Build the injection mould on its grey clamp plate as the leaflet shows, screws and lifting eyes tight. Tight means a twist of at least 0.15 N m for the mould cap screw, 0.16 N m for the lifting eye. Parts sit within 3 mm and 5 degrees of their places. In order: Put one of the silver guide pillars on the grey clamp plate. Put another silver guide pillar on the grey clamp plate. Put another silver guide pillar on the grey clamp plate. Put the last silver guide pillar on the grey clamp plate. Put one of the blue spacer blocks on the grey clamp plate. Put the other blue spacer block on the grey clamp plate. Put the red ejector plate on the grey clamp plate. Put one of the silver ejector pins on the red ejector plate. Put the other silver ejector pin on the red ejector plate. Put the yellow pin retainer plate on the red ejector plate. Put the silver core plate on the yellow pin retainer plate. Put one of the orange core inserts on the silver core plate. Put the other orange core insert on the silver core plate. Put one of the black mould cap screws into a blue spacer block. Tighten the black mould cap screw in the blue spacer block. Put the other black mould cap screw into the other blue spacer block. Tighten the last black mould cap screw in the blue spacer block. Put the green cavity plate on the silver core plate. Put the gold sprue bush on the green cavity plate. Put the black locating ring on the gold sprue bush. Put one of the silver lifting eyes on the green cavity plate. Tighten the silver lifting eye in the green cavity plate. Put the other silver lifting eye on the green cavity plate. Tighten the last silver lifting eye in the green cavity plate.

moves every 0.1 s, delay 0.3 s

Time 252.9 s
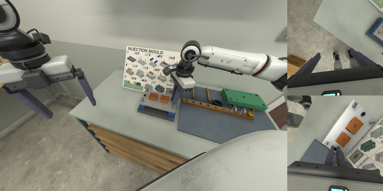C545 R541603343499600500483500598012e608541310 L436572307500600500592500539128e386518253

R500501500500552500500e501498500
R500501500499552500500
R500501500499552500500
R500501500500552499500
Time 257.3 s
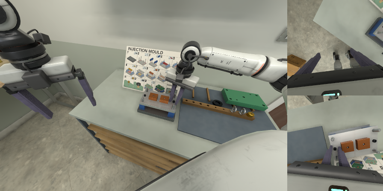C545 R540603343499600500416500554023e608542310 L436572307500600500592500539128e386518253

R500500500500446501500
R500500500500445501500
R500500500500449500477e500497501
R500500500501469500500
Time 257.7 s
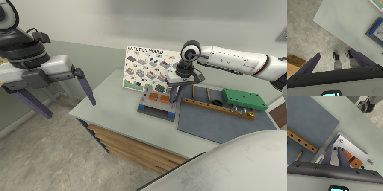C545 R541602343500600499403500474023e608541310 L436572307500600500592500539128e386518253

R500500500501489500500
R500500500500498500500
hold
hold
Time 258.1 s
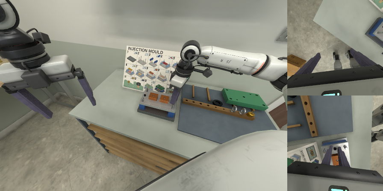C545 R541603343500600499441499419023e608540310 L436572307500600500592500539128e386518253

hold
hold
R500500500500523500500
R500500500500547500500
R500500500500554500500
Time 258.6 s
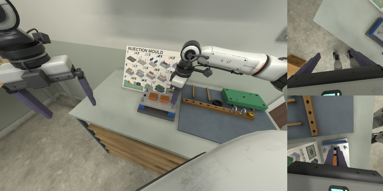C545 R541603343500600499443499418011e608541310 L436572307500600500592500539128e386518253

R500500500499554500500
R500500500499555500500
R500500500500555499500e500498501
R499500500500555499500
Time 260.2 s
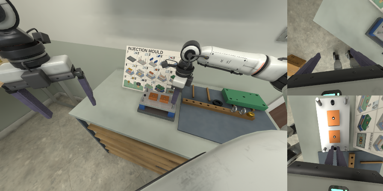C545 R541603343500600499559501581011e608541310 L436572307500600500592500539128e386518253

R500500500500555500500
R500500500500555499500
R499500500500554499500
R499500500500554500500e501498500
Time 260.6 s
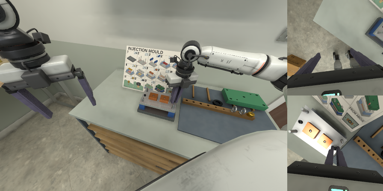C545 R541603343499600499599501511011e608540310 L436572307500600500592500539128e386518253

R500500500500555500500
R500500500499555500500
R500500500499555500500
R500500500499555499500
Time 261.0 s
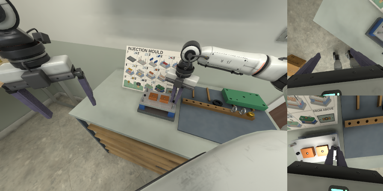C545 R541603343500600500581500442011e608541310 L436572307500600500592500539128e386518253

R499500500500551499511e499497501 Le500500500
R499500500500531500500
R500500500500511500500
hold
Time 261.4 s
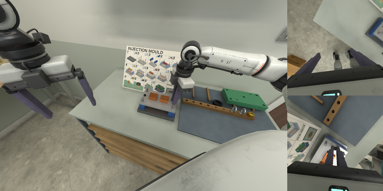C545 R541603343500600499501499400011e608541310 L436572307500600500592500539128e386518253

hold
hold
R500500500499496500500
R500501500499476500500
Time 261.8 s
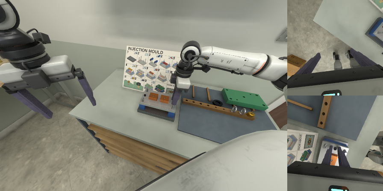C545 R541603343500600500483500402022e608540310 L436572307500600500592500539128e386518253

R500501500500456501500
R500500500501447501500
R500500500501446500500
R500500500500445500500
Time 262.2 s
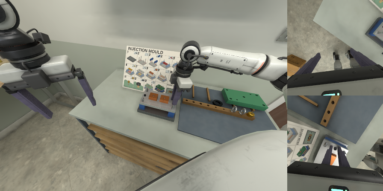C545 R541603343500600499508499400022e608540310 L436572307500600500592500539128e386518252

R500500500500445500500e500498501
R500500500500446501500
R500499500500445501500
R500500500500445501500
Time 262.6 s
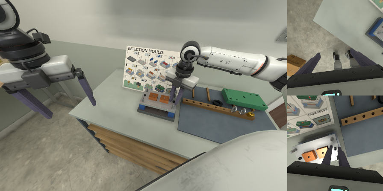C545 R541603343500600499572499430022e608541310 L436572307500600500592500539128e386518253

R500500500501446501500
R500500500501446500500
R500500500500445500500e500498501
R500500500500445500500
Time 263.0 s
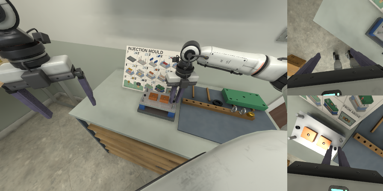C545 R541603343499600499599501517022e608541310 L436572307500600500592500539128e386518253

R500500500500445501500
R500500500500445501500
R500500500500446500500
R500500500500446500500e500497501
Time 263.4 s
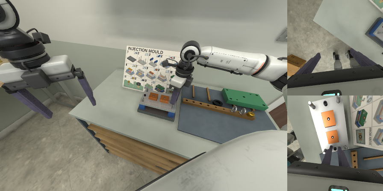C545 R541603343500600499562501578022e608541310 L436572307500600500592500539128e386518253

R500500500500445501500
R500500500500445501500
R500500500500445500500
R500500500501445500500
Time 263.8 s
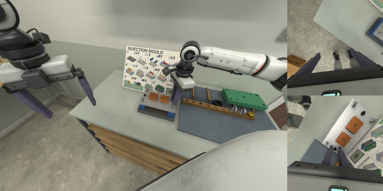C545 R541603343500600499484501599022e608541310 L436572307500600500592500539128e386518252

R500500500500446501500
R500500500500446500500
R500500500500445500500e500498501
R500500500500445500500
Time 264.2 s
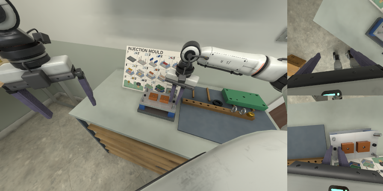C545 R541603343500600500411500545022e608541310 L436572307500600500592500539128e386518253

R500500501500446501500
R500500500500446501500
R500500500501449500477
R500500500501468500500
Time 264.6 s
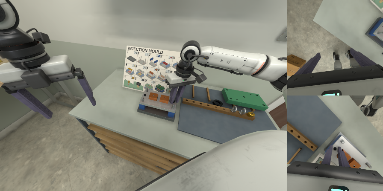C545 R541603343500600499407499465022e608541310 L436572307500600500592500539128e386518253

R500500500500489500500
hold
hold
hold
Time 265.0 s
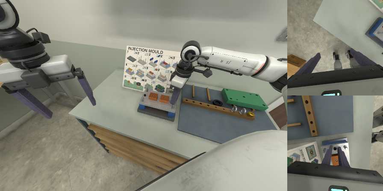C545 R541603343499600499442499418015e608541310 L436572307500600500592500539128e386518253

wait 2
R500500500500523500500e501496500
R500500500500546500500
R500500500500554499500
R500500500499555499500
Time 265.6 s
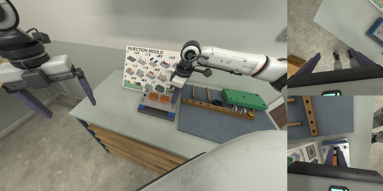C545 R541603343499600499439499421012e608541310 L436572307500600500592500539128e386518253

R500500500499555500500
R500500500500554500500
R500500500500554500500e500499500
R499500500500555500500
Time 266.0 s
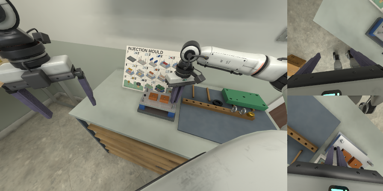C545 R541603343500600499400500491012e608541310 L436572307500600500592500539128e386518253

R499500500500555499500
R499500500500554499500
R499500500500554500500e501498500
R499500500500555500500
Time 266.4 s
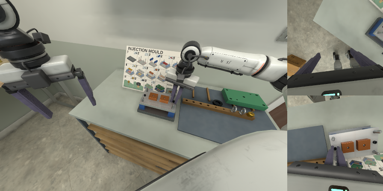C545 R541603343500600500420500560012e608541310 L436572307500600500592500539128e386518253

R499500500500555500500
R499500500500555500500
R499500500500555500500
R499500500500554500500e501498500
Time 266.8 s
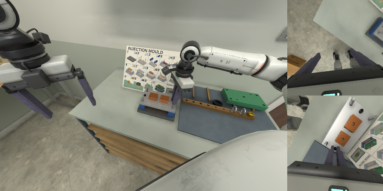C545 R541603343500600499490501600012e608541310 L436572307500600500592500539128e386518253

R499500500500554500500
R499500500500555500500
R499500500500555500500
R499500500500555500500
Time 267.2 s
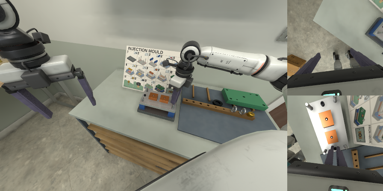C545 R541603343500600499574501567012e608541310 L436572307500600500592500539128e386518253

R499500500500555500500e500497501
R500500500499554499500
R500500500499554499500
R500500500500555499500
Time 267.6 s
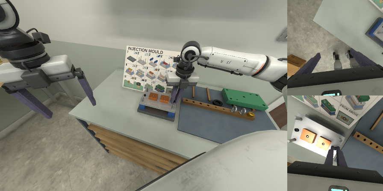C545 R541603343499600499599500489012e608541310 L436572307500600500592500539128e386518253

R500500500500555499500
R500500500500555500500
R500500500500555500500e500497501
R500500500499551500511
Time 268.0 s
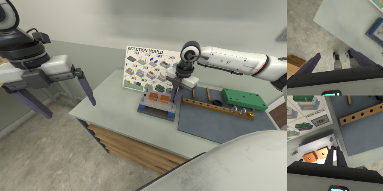C545 R541603343500600499559500419012e608541310 L436572307500600500592500539128e386518253

R500500500499531500500
R500500500500511499500
hold
hold
